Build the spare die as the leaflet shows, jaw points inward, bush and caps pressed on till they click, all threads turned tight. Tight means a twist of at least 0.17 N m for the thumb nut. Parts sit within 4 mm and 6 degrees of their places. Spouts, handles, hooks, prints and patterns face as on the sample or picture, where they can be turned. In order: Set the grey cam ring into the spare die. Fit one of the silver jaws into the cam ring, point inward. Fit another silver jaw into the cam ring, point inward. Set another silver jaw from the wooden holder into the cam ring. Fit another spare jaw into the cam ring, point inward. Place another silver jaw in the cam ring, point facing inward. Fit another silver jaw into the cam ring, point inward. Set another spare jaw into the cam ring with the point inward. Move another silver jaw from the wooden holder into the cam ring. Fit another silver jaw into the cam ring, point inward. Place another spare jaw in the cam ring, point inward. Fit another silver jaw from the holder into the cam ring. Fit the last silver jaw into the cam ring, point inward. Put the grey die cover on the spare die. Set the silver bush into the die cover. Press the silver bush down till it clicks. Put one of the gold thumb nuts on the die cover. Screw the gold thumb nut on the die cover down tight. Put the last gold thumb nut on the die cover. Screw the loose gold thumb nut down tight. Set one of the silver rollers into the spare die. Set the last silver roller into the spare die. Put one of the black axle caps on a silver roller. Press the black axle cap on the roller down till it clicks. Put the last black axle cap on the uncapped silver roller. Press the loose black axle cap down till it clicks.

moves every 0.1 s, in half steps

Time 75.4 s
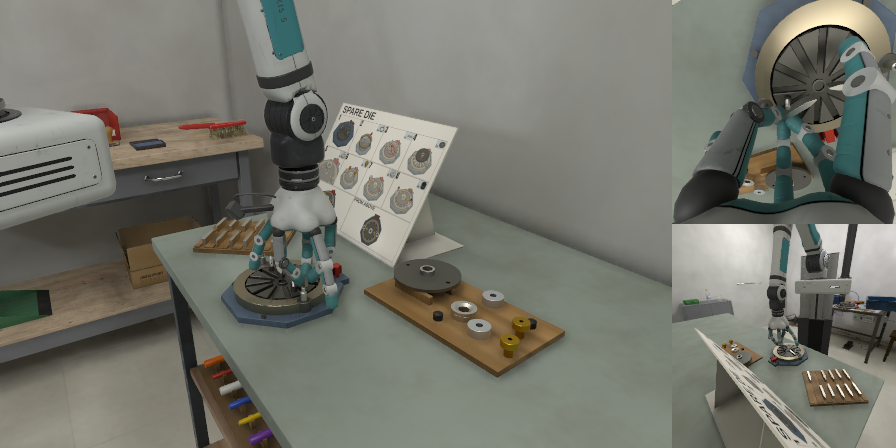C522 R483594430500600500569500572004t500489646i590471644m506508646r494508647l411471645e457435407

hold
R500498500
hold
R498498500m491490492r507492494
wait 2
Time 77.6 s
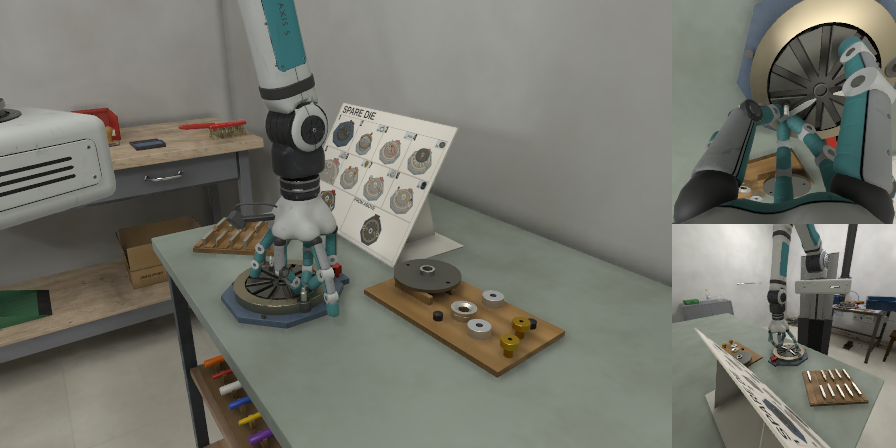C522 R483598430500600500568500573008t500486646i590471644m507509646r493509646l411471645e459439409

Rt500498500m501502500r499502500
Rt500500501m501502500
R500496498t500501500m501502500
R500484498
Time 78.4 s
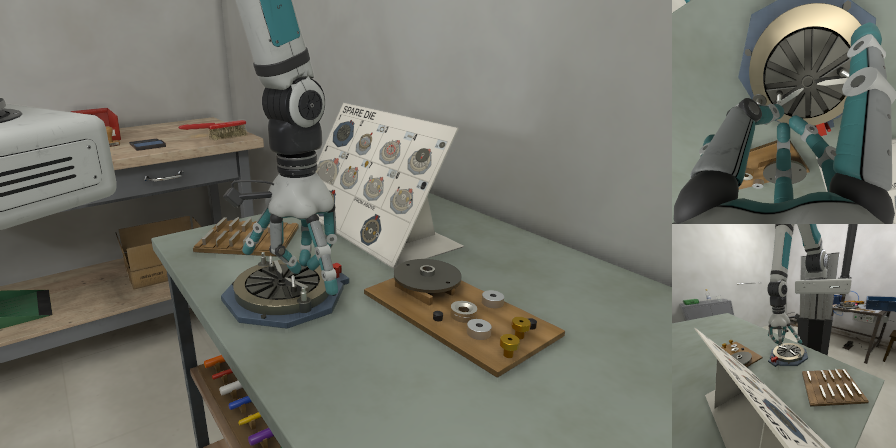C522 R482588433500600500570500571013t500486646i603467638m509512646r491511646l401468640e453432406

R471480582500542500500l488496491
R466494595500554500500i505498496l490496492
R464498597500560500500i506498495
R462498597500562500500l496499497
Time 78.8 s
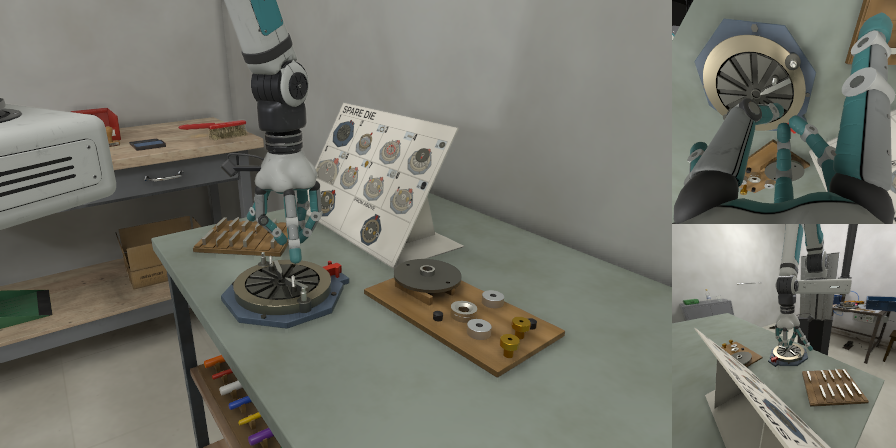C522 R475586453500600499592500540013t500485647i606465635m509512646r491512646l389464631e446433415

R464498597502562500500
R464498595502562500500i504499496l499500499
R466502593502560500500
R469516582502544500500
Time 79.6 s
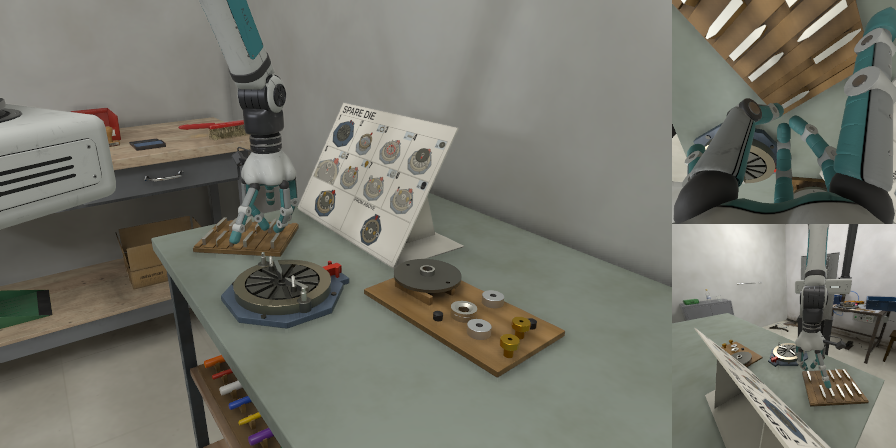C522 R464595484501600499599499484013t500485647i608465633m509512646r491512646l387464629e439448432

hold
hold
hold
hold
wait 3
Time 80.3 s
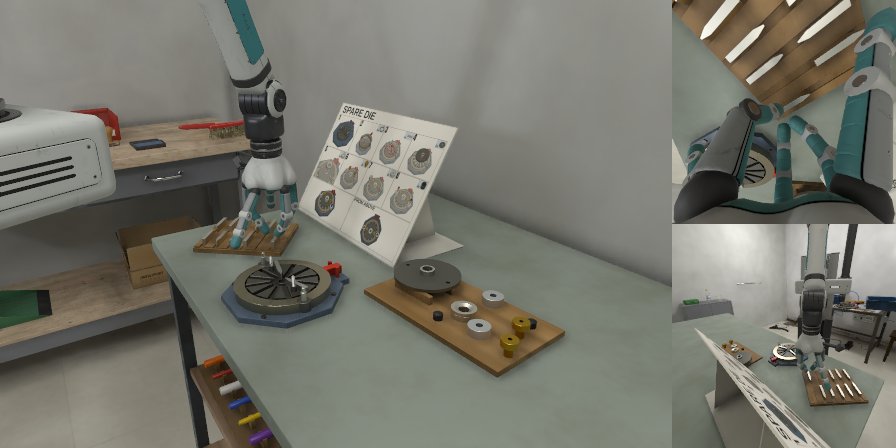C522 R464596484501600500599499484013t500485647i608465633m509512646r491512646l387464629e439449432

R500512496
R502526496500502502500
R502526496
R500516498
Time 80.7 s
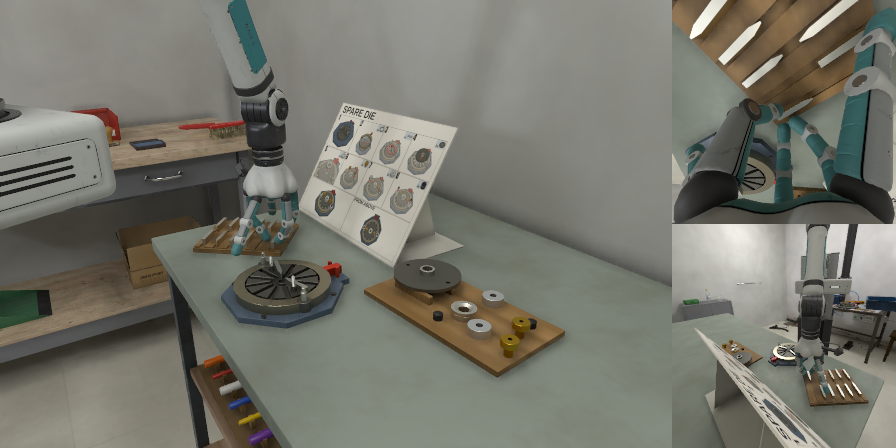C522 R464600484500600500599500483013t500485647i608465633m509512646r491512646l387464629e440452433

R500506498
hold
hold
Rt500502500m499499500r501499500
Rt500505500m497497500r503496500
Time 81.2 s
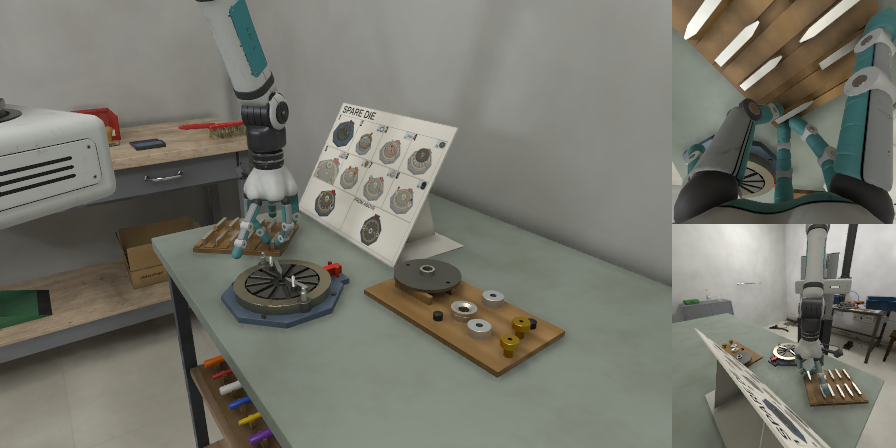C522 R464601484500600500599500483013t500486647i608465633m509512646r491512646l387464629e441453434

Rt500505500
Rt500505500m497496500r503496500
Rt500500499m497496500r500499500
Rt500504497m498497498r503497497l501500501
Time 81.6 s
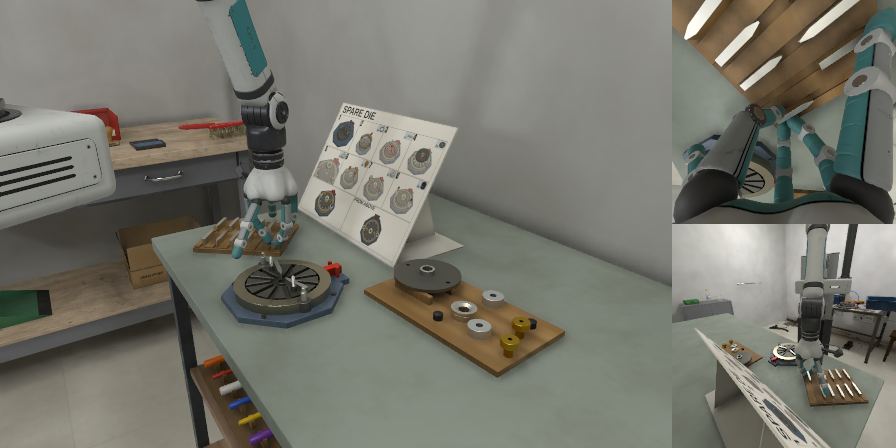C522 R464601484500600500599500483007t500489648i608465633m507509648r493510648l387464629e441453434

Rt500509494i502499498m496494495r505493495l504501503
Rt500515492i499500501m494492493r508490493l506502505
R500496498t500514492i496501503m493492493l506502505
R500482496i495502504l506502505
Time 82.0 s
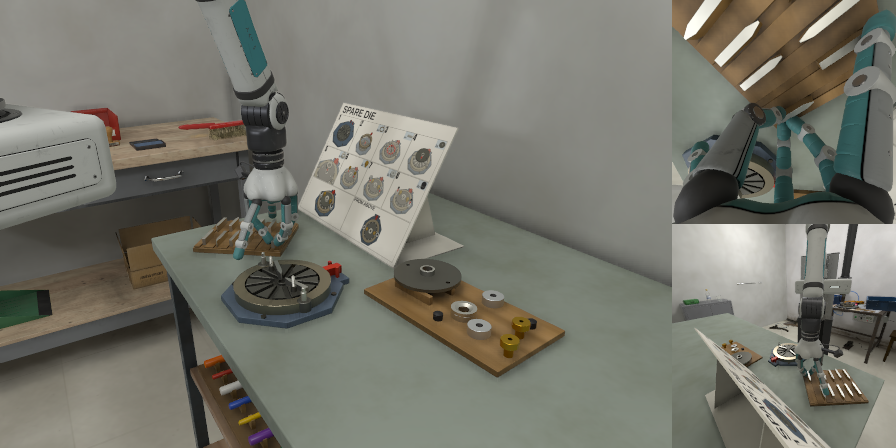C522 R464601484500600500599500483005t500490646i606465635m506509646r494509647l392465633e441453434

R499464492500502500500i495502504m493491493r507490493l506502505
R498444478500512500500i494502504l506502504
R497434464500528500500m494491494l506502504
R498444450500554500500l506502504
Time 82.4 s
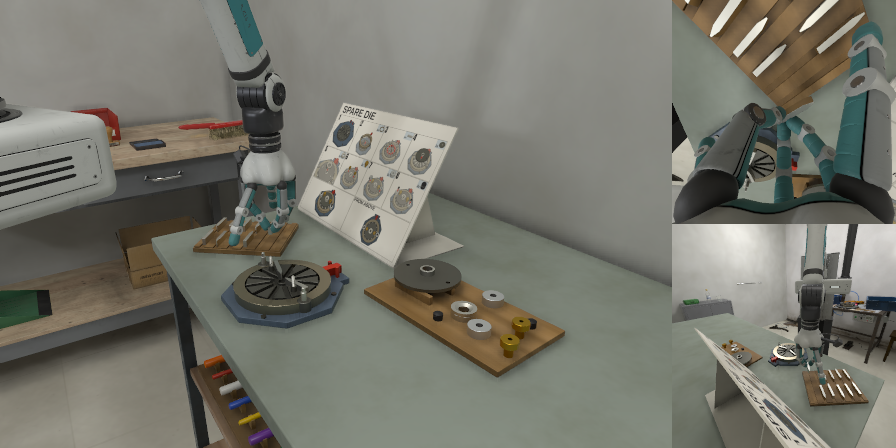C522 R464591480500600500596500473005t500490646i599468640m506509646r494509646l399467638e439444429

R497464442500574500500i496501502l507502504
R497480438500582500500i495501503l507502504
R495490437500586500500i495501503r506490493l507502504
R495494435500586500500
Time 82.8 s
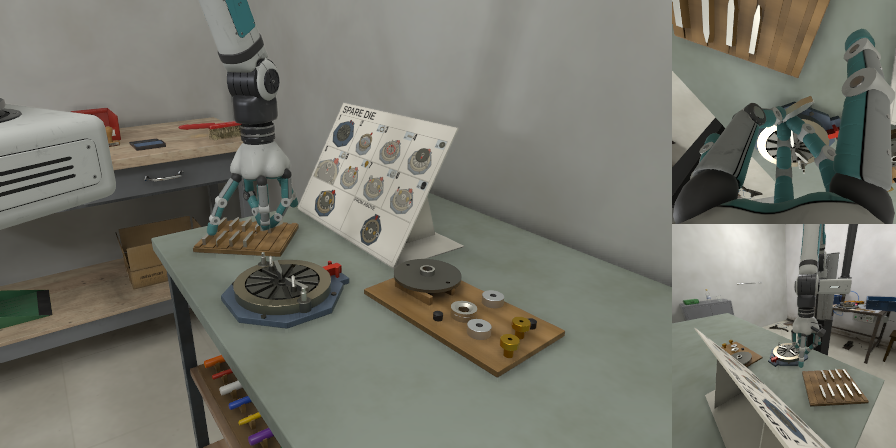C522 R463586469500600500571500429005t500490646i596469642m506509646r494509646l406469642e438435422

R496496433500586500500l504502502
R496500433498586500500
R495504435498584500500
R494512431500576500500
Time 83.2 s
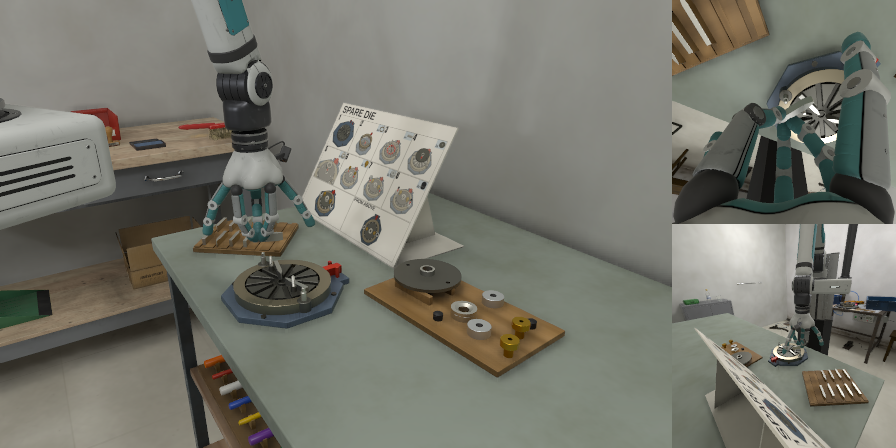C522 R461586454500600500506500400005t500490646i593469644m506509646r494509646l411471645e439431417

R494522431500562500500
R497534446500536500500
R497538468
R499524484
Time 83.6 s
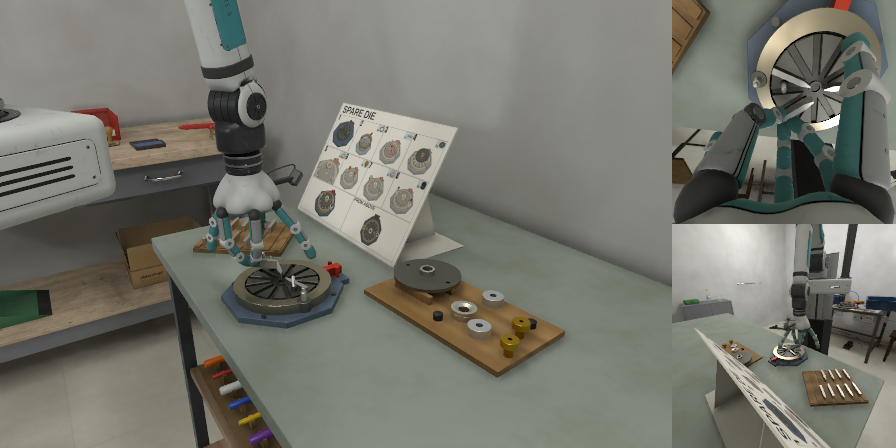C522 R460593443500600500476500403005t500490646i593469644m506509646r494509646l411471645e443433417

hold
R500500498500500500500
hold
R500500498
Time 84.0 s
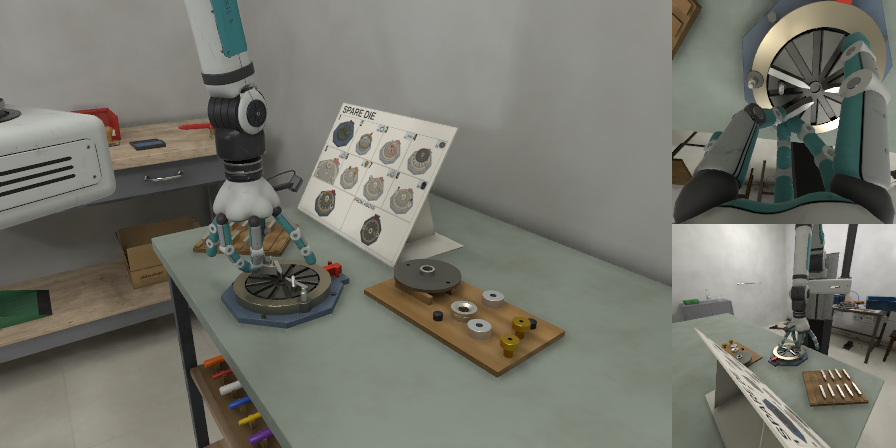C522 R460594442500600500476500403005t500490646i593469644m506509646r494509646l411471645e444434417

R500508498
R498516498
R498516498
R500512498
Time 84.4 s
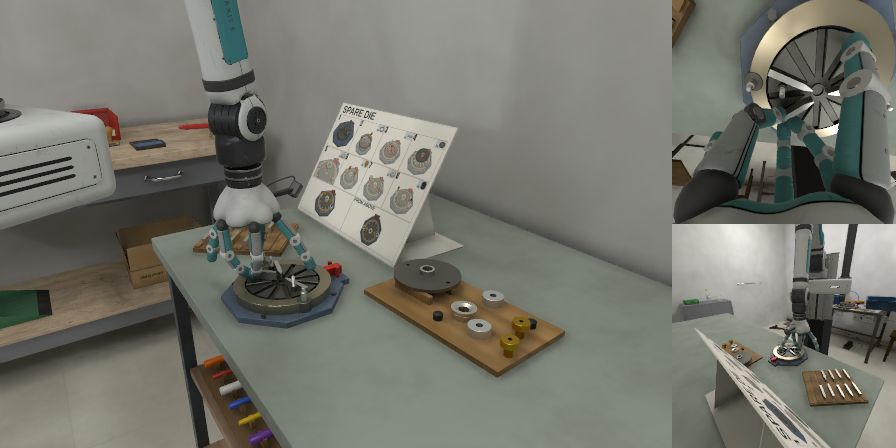C522 R460597442500600500476500403005t500490646i593469644m506509646r494509646l411471645e445436419

R500506498
R500500498502502500500
hold
R502500498500500500500
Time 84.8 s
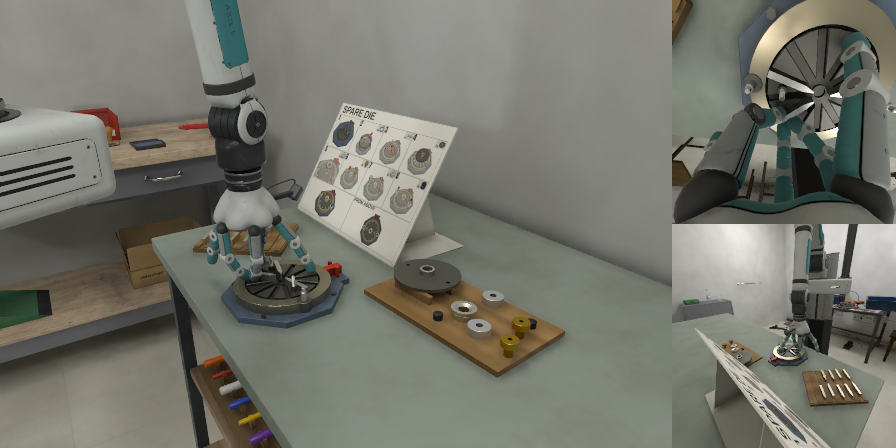C522 R460598442500600500475500403005t500490646i593469644m506509646r494509646l411471645e445437419

hold
hold
R500500498t500509495m495493495r504492495
Rt500503498m498498498r502497498
Rt500499500m500501500r500501500
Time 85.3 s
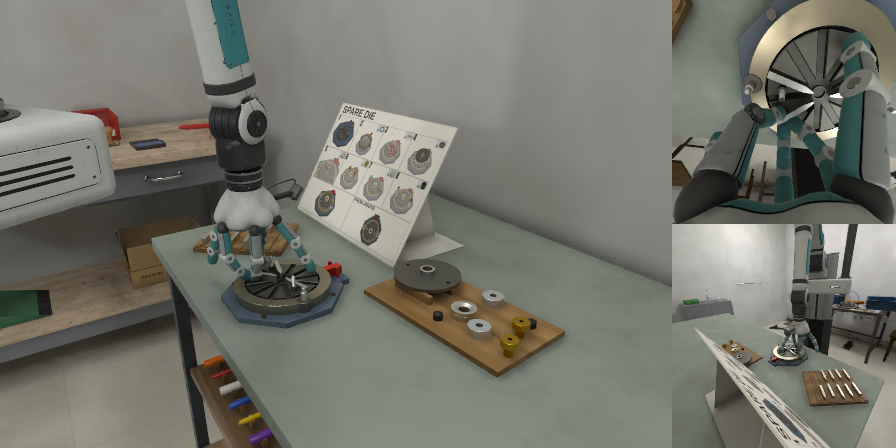C522 R460598442500600500475500403006t500490646i593469644m507509646r493509646l411471645e445437420

hold
Rt500499500m501501500r499501500
Rt500499500
Rt500497500i501500499m501502500r498502500l498499499
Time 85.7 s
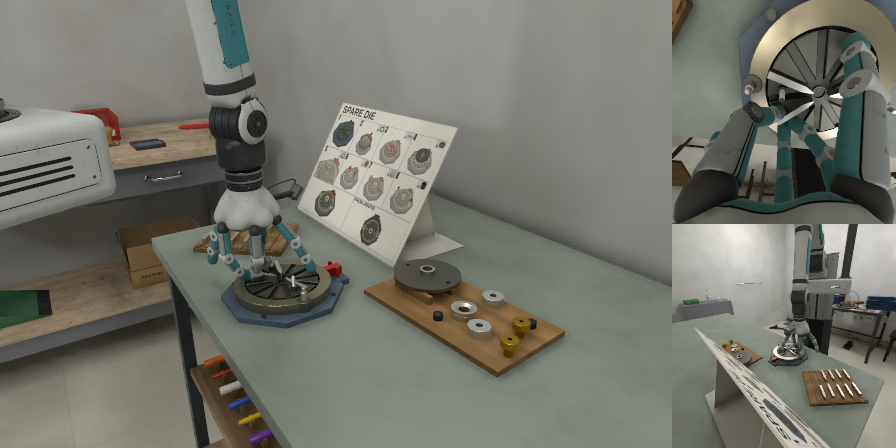C522 R460598442500600500475500403008t500489646i593469644m507510646r493510646l411471645e445437420

Rm501501500
Rt500497500
Rt500497500
R500496498
R498484506
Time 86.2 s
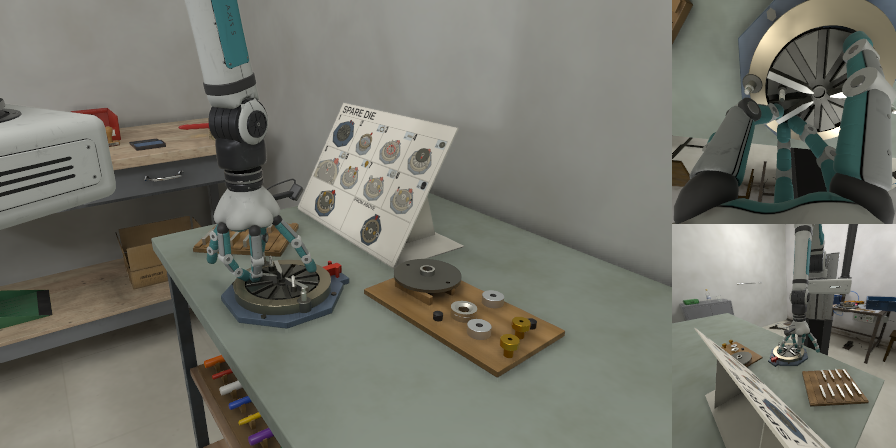C522 R460598442500600500475500403012t500485646i594469643m508511646r491512646l409471644e445437419

R492472519500494500500i507498496l493498496
R480472542500470500500i511497493m501501500l489496493
R472478566500444500500i512496492l488496492
R470486570500424500500i511496491l489496493
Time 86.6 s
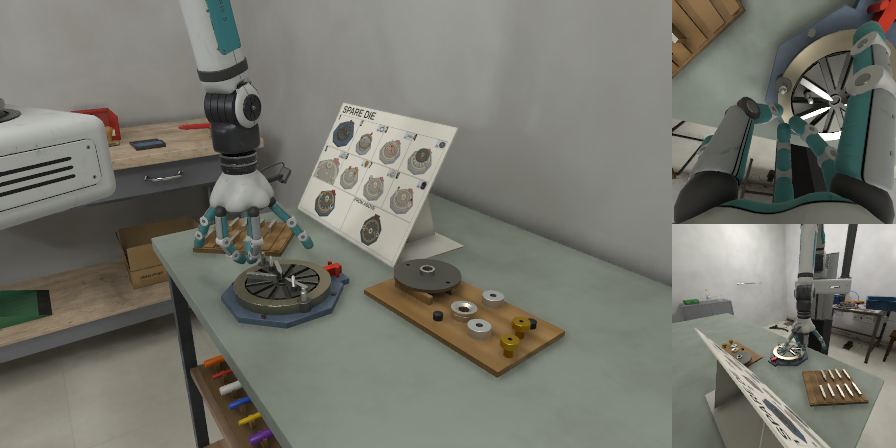C522 R456593451500600500497500400014t500485646i603467637m508512646r491512646l400468639e439435421

R474494566500414500500t500500501i509497493l492497495
R475498562502410502500l491497493
R475498562502410502500i504499497l494498495
R475498560502410500500
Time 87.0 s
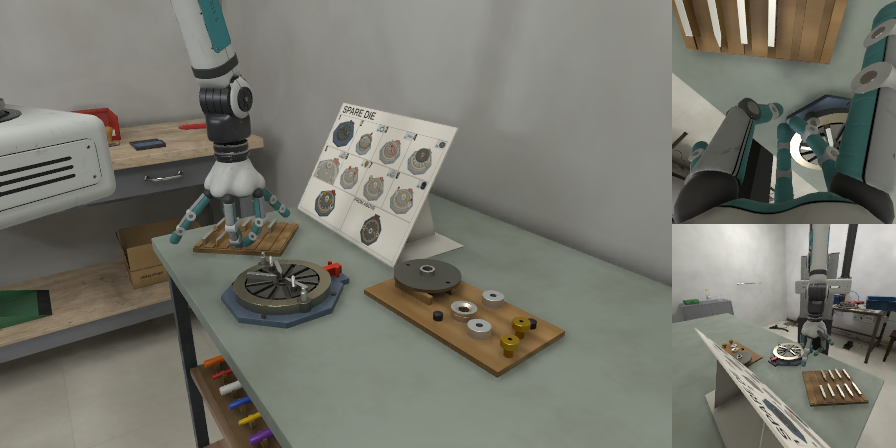C522 R451592466500600500560500420014t500485647i612464630m509512646r491512646l390464631e434438426

R475498562502412500500i501500499l497499498
R474502566500414500500
R474506566500418500500
R475514558502444500500
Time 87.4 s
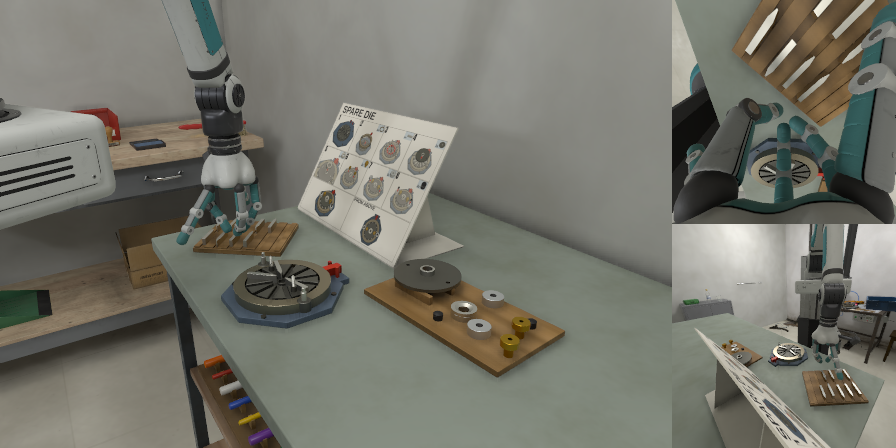C522 R445593481500600499596500472014t500485647i611464631m509512646r491512646l387463629e429443432

R480518544502474502500i502499498
R490512523
hold
hold
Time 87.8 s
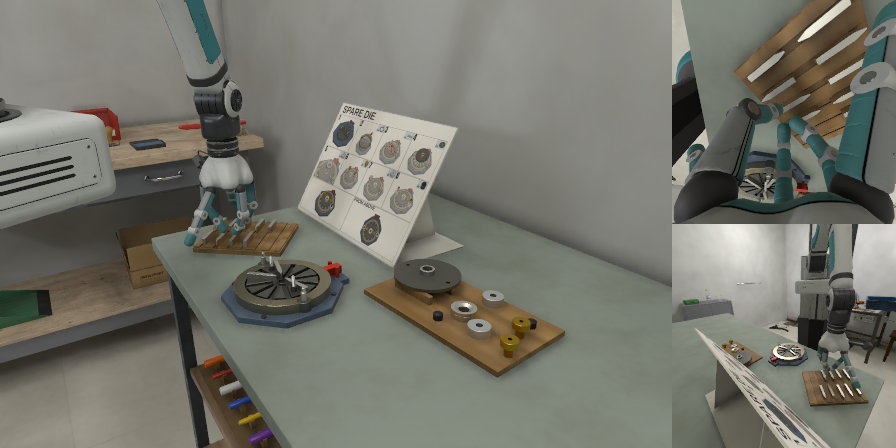C522 R442596488499600500599501484014t500485647i613463629m509512646r491512646l387463629e428447435

hold
R502514498
R502526498500500498500
R500526496
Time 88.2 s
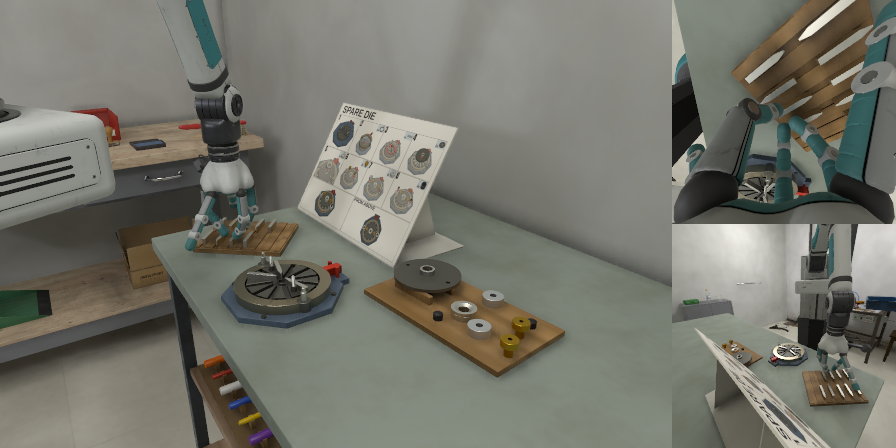C522 R443599487500600500599500483014t500485647i613463629m509512646r491512646l387463629e428449436

R500516498
hold
hold
R500498496
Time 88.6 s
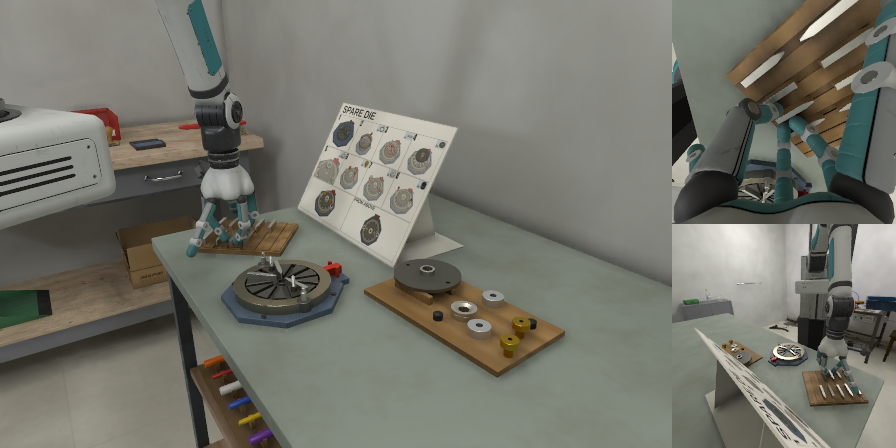C522 R443601487500600500599500484014t500485647i613463629m509512646r491512646l387463629e428451437

hold
Rt500502500r501499501
Rt500506500m498497501r503497501
R500498498r503496500
Rt500506499m497496500r504495499
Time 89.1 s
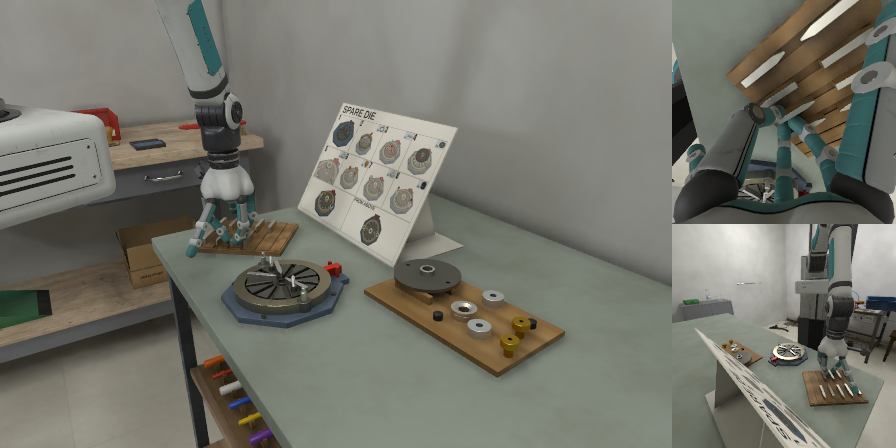C522 R443601487500600500599500484008t500489647i613463629m508510647r493510648l387463629e428451437

Rt500501499m496495499r501498499
Rt500502499m498498499r502497499
Rt500507496i499500501m496495496r504494496l502501502
Rt500513493i495501504m494492494r507491494l505502504
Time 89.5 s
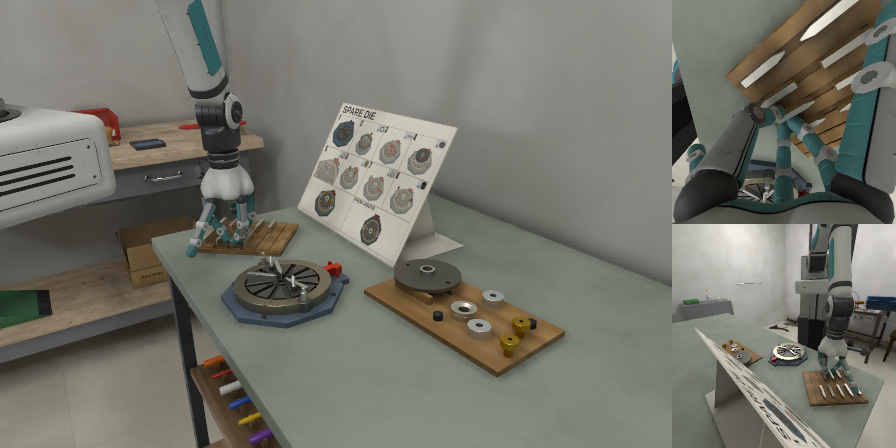C522 R443601487500600500599500484006t500489647i613463629m507509647r493509647l388464630e428451437

R500496496t500515491i492502507m493490493r509489492l506502505
R504482494l506502505
R511466489500498500500i494502505m493490493l506502505
R529454468500482500500i494502505l506502505
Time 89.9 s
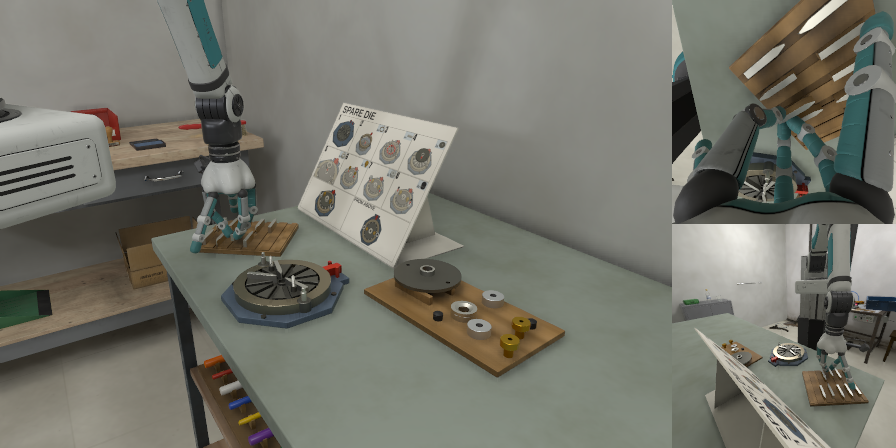C522 R444598487500600500599500484005t500490647i606465636m507509647r494509647l394466635e428448436

R549452448500462500500i494502504r507489492l506502504
R557464443500440500500i495502503l506502504
R553478444500422500500l507502504
R549488446500414500500t500513492i495502503l507502504
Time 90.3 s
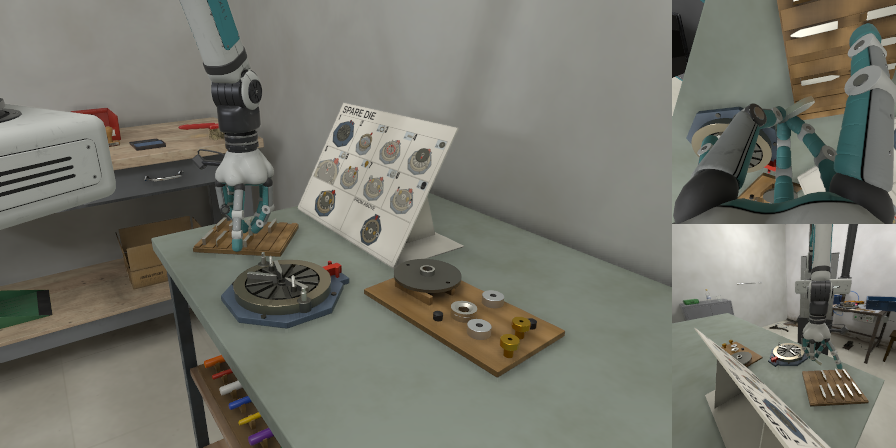C522 R456590474500600500594500534005t500490647i599468640m507509647r494509647l403468641e434440428

R549490448500412500500i494502504l507502504
R551490448498412500500i493502504l506502503
R551490446498412500500
R551490446500412500500i498501501l504501502
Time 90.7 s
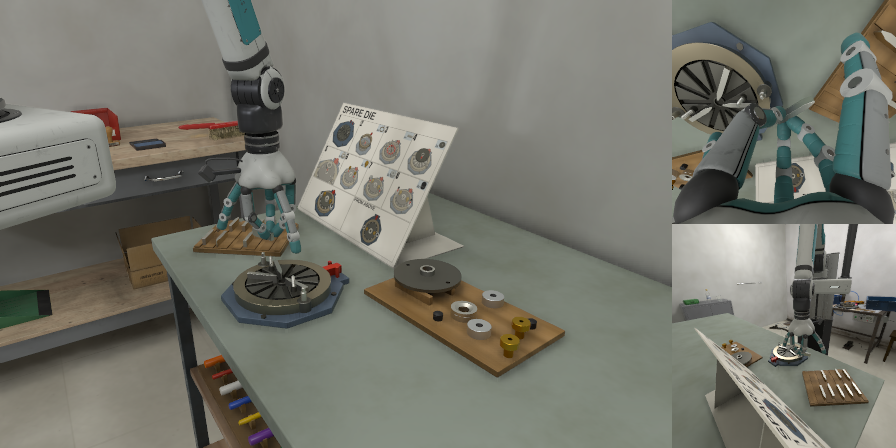C522 R466589463500600500554500584005t500490647i592470644m507509647r494509647l409470644e441437422

R549490448500414500500i498501501
R549492448500414500500
R551494446500414500500
R557504441500426498500
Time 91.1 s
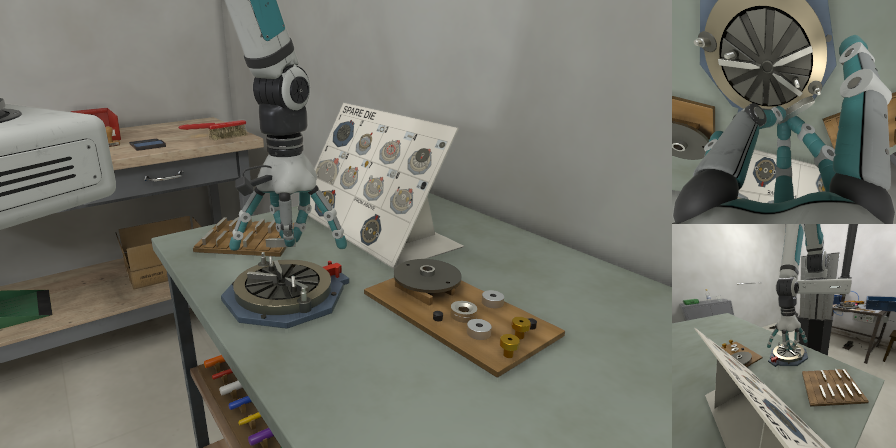C522 R476587453499600500500500600005t500490647i591470645m507509647r494509647l411471645e447435415

R558514437500442498500
R542528451500466500500
R524534474
R509524491
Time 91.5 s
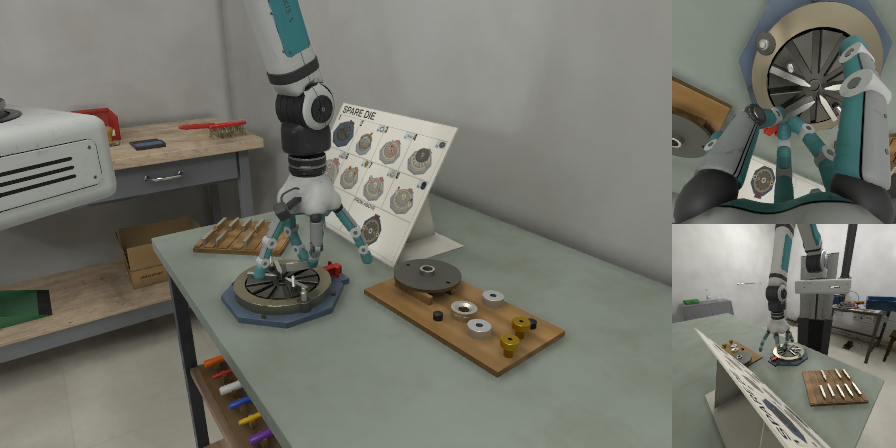C522 R485594443499600500472500596005t500490647i591470645m507509647r494509647l411471645e455438412

R500506496498500498500
R498498498
hold
hold
hold
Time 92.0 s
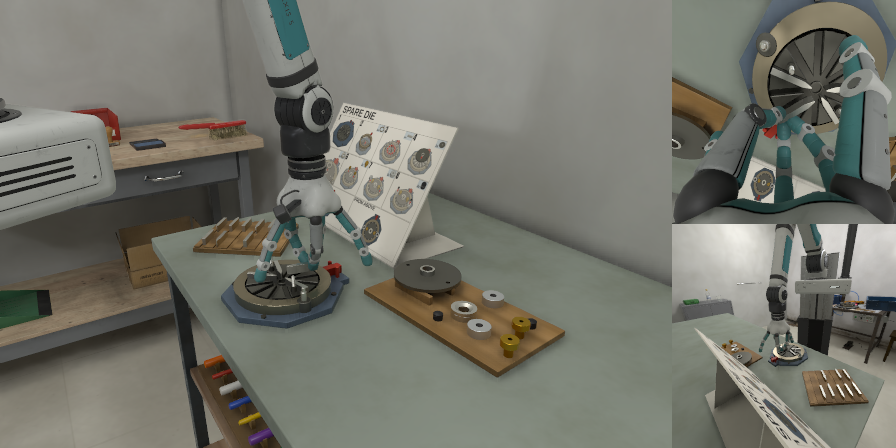C522 R485594443500600499472501596005t500490647i591470645m507509647r494509647l411471645e456439413

R500508498
R500518498
R502518498502498500500
R502512498
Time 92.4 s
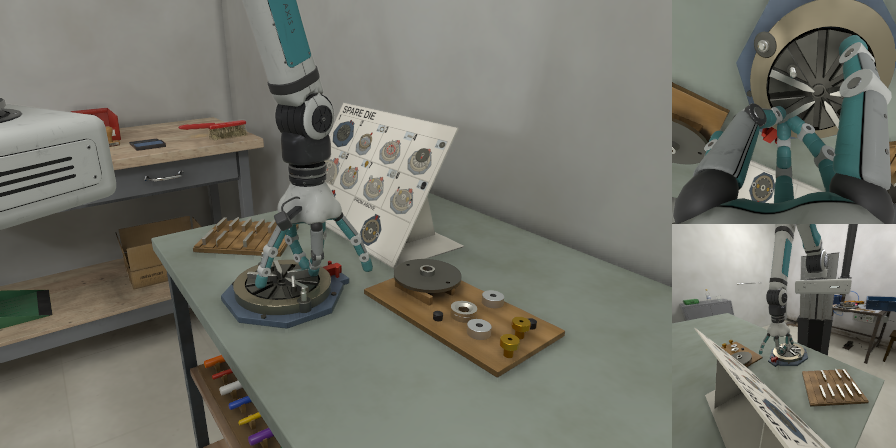C522 R485597443500600500472500596005t500490647i591470645m507509647r494509647l411471645e457441414

hold
R498500498
hold
hold
Rt500507497m497495497r504495497
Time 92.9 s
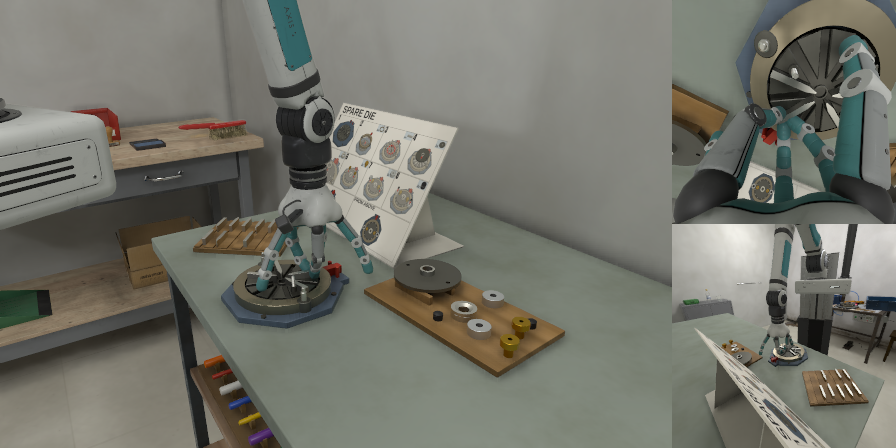C522 R485598443500600500471500596005t500490647i591470645m506509647r494508647l411471645e457442414

Rt500499500m500499500r500499500
Rm500501500r500501500
Rm500501500r499501500
Rt500500499m501501499
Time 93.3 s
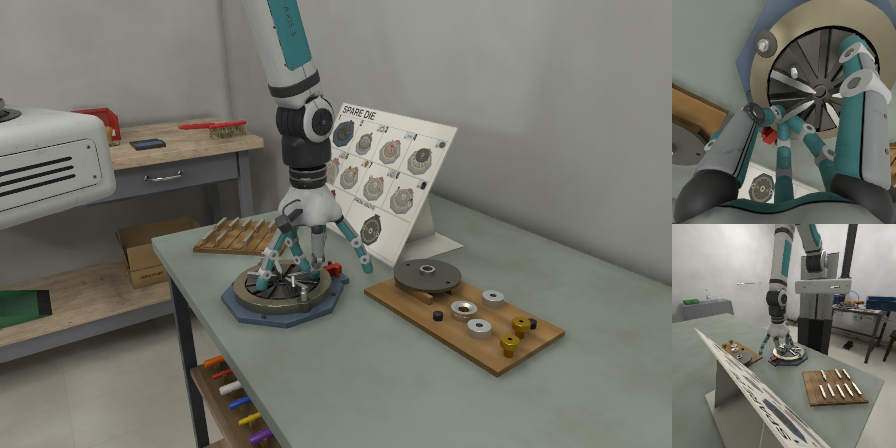C522 R485598443500600500471500596007t500489647i591470645m507510647r493509647l411471645e457442414

Rt500499500m501501500r499501500
Rt500496500m502503500r498503500
Rt500496500m501502500r497504500
hold
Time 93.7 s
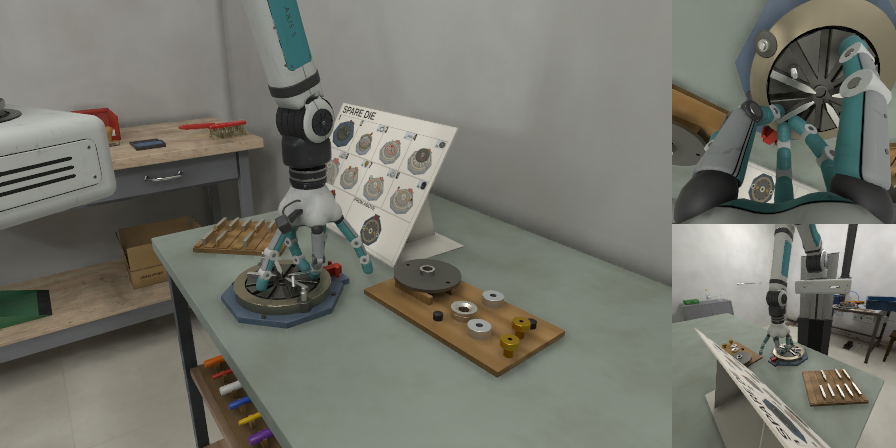C522 R485598443500600500471500596011t500487646i591470645m508511646r492511646l411471645e457442414

Rt500497500m501501500
R498492502r498502500
R495480508
R486470529500494500500t500500501i508497495r500499500l491497495
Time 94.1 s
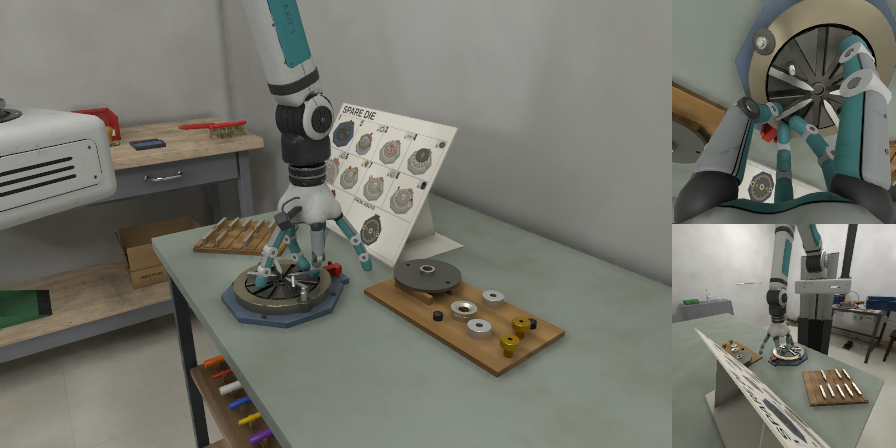C522 R485596444500600500471500596016t500484646i591470645m509512646r490514646l411471645e456440414

R473470560500482500500t500501500i513496492r501499500l485495491
R463474585500464500500i514495491l481494488
R456484597500444500500i514496490r501499500l486496490
R454492598500434500500i511497492l490497492
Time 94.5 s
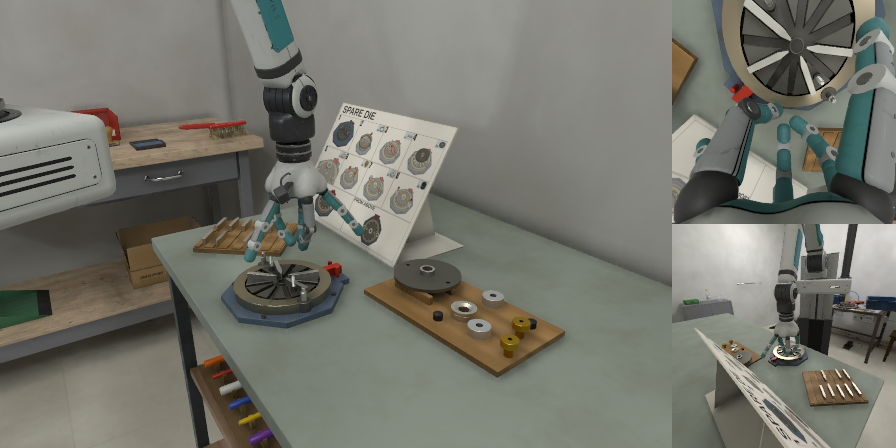C522 R478591461500600500448500585015t500485646i605466636m509512646r490513646l394465635e448440420

R456492599500430500500i508498494l494498495
R456492597500430502500
R456492597502430502500
R458494597502436500500i501499499l499500499
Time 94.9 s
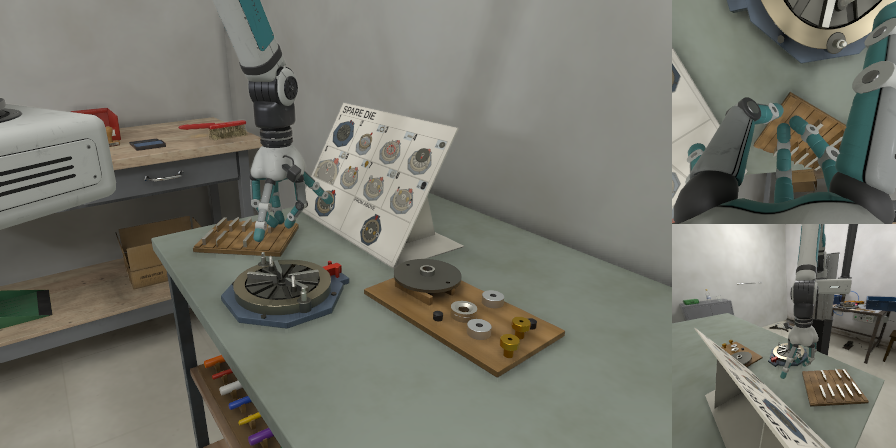C522 R468590483500600499412500547015t500485646i612464630m509512646r491512646l388463630e441445429

R458496597502442500500
R463502583502458500500
R473508560502480500500
R485508535502494500500
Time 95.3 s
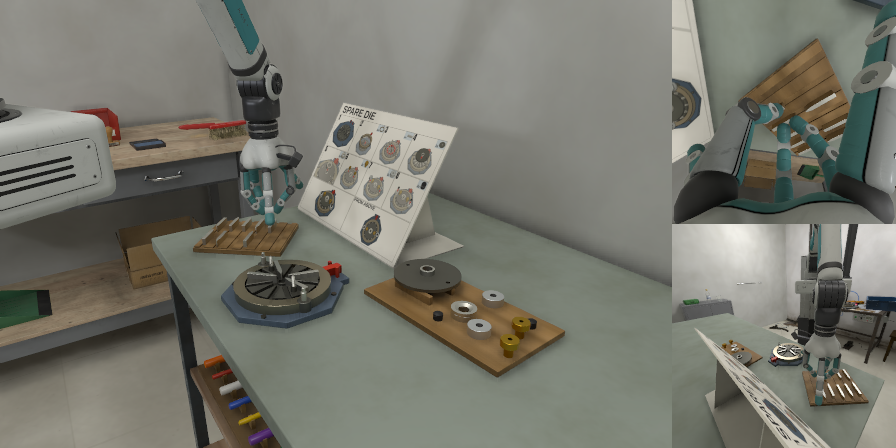C522 R460591501500600499401501517015t500485646i613463629m509512646r491512646l387464629e435453436

R493504511
R500498500
hold
hold
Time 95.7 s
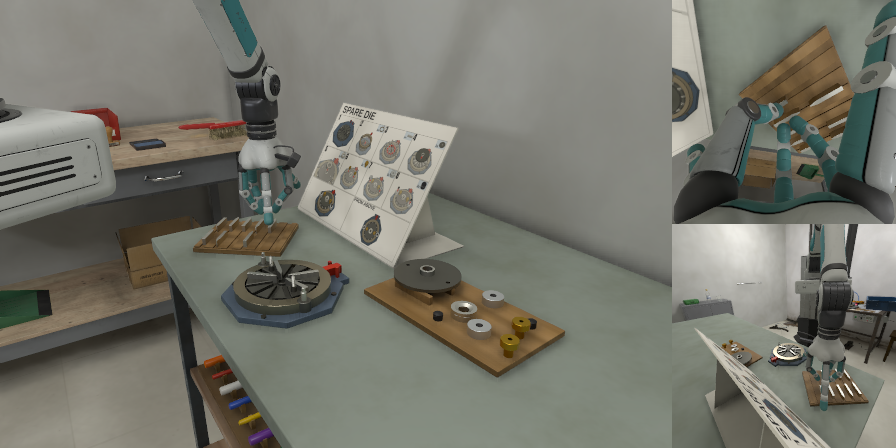C522 R459591503500600500401500517015t500485646i613463629m509512646r491512646l387464629e435455437

R500514496
R500530496
R500538498
R502534498
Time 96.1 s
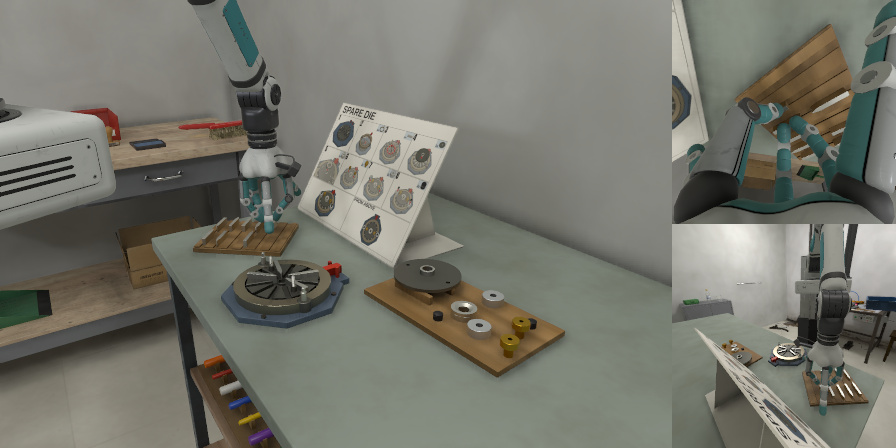C522 R459596503500600500401500517014t500485646i613463629m509512646r491512646l387464629e435459439

R500526496
R500516498
hold
R500500496
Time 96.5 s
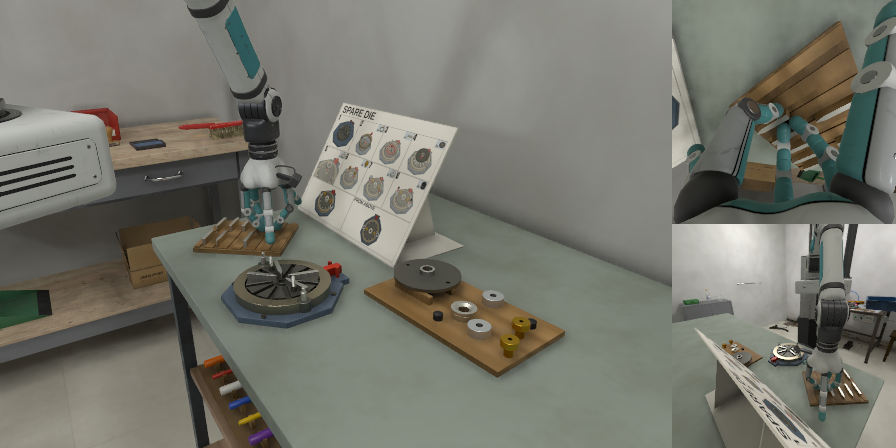C522 R459601503500600500401500517014t500485646i613463629m509512646r491512646l387464629e436462440

R500498496
hold
Rt500501500m499499500r501500500
Rt500504500m497496500r503497500
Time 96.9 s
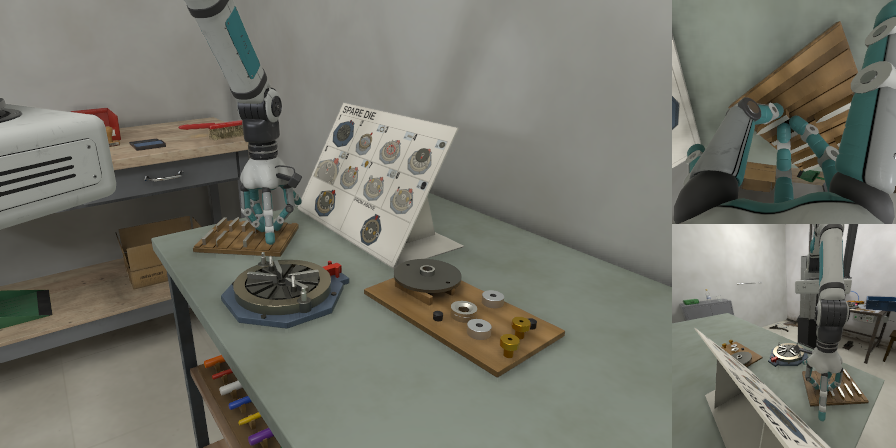C522 R459602503500600500401500517014t500485646i613463629m509512646r491512646l387464629e436462440

hold
Rt500505500m497496500r503496500
Rt500505500m497496500r503496500
Rt500499500m499500500r503495500
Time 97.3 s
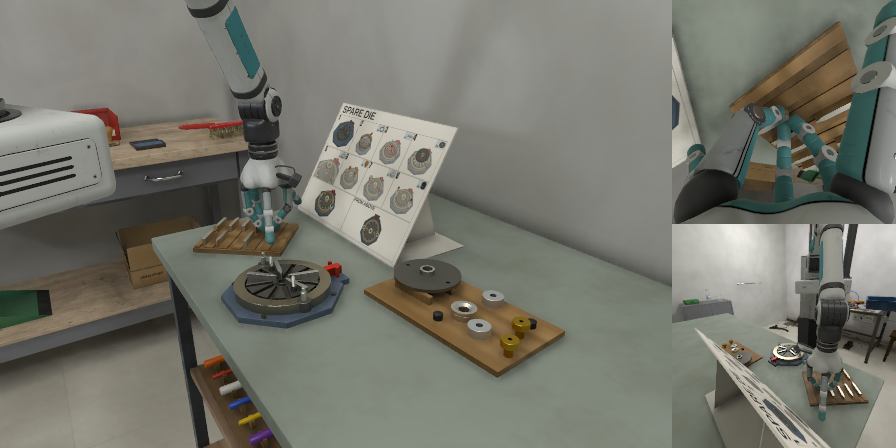C522 R459601503500600500401500517007t500489647i613463629m507509648r493510647l387464629e436462440

Rt500504497m497496497r503496497l501500501
Rt500509494i497501503m494492494r505493494l505502505
R500498498t500515491i493502506m492490492r507491492l506502505
R500482498t500514492i493503506r507492493l506502505
